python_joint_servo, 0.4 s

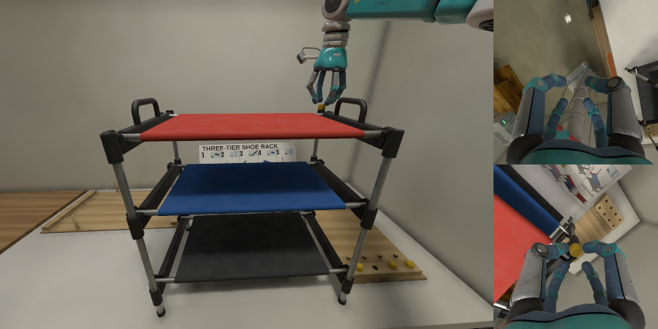R joints 74 63 -53 58 -99 98 -59, 570 -485 460, 9 -4 -100, -38 -92 1, 31, tips 0 -22 123, 22 0 123, 0 22 123, -23 0 123. L joints 93 73 -68 129 -71 102 76, 331 269 503, 0 19 -98, 100 0 0, 40, tips 0 27 123, 27 0 123, 0 -27 123, -26 0 123. Torso joints 666. Base. Head -26 23. Camera 160 -40 496, 83 -40 -39, -43 -90 0
right.servo_j([1.293, 1.108, -0.931, 1.010, -1.728, 1.707, -1.030])
right.gripper.move(0.031)
right.move_thumb(0.000, -0.022, 0.123)
right.move_index(0.022, 0.000, 0.123)
right.move_middle(0.000, 0.022, 0.123)
right.move_ring(-0.023, 0.000, 0.123)
left.servo_j([1.622, 1.272, -1.182, 2.244, -1.241, 1.781, 1.334])
left.gripper.move(0.040)
left.move_thumb(0.000, 0.027, 0.123)
left.move_index(0.027, 0.000, 0.123)
left.move_middle(0.000, -0.027, 0.123)
left.move_ring(-0.026, 0.000, 0.123)
torso.move(0.666)
base.move(0.000, 0.000, 0.000)
head.move(-0.449, 0.401)

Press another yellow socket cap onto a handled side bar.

right.servo_j([1.423, 1.165, -1.230, 1.026, -1.535, 1.582, -1.026])
right.gripper.move(0.032)
right.move_index(0.023, 0.000, 0.123)
right.move_middle(0.000, 0.023, 0.123)
left.servo_j([1.621, 1.272, -1.182, 2.245, -1.243, 1.780, 1.335])
left.move_index(0.026, 0.000, 0.123)
torso.move(0.667)
base.move(0.000, 0.000, 0.001)
